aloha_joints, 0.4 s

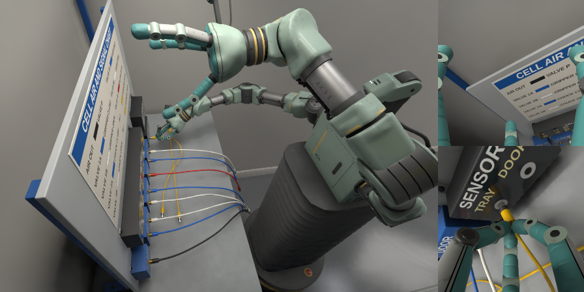R joints 59 55 -61 80 72 -44 -154, 706 -401 929, 79 15 -59, -58 -12 -80, 1, tips 0 -8 146, 10 5 146, -5 3 147. L joints 139 11 -95 67 -139 82 -51, 654 40 1536, 98 0 -17, 0 -100 0, 142, tips 0 82 147, 71 -41 147, -71 -41 147. Torso joints 360. Base. Camera 639 403 1732, -19 -65 -74, -98 20 8
[2.427, 0.187, -1.663, 1.165, -2.420, 1.423, -0.894, 1.00, 0.000, 0.082, 0.147, 0.071, -0.041, 0.147, -0.071, -0.041, 0.147, 1.035, 0.966, -1.058, 1.392, 1.251, -0.760, -2.690, 0.01, 0.000, -0.008, 0.146, 0.010, 0.005, 0.146, -0.005, 0.003, 0.147, 0.360, 0.000, 0.000, 0.000]

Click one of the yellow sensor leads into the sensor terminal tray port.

[2.425, 0.186, -1.663, 1.162, -2.419, 1.422, -0.895, 1.00, 0.000, 0.082, 0.147, 0.071, -0.041, 0.147, -0.071, -0.041, 0.147, 1.040, 0.953, -1.059, 1.368, 1.259, -0.754, -2.709, 0.00, 0.000, -0.004, 0.144, 0.003, 0.002, 0.142, 0.004, -0.002, 0.142, 0.360, 0.000, 0.000, 0.000]
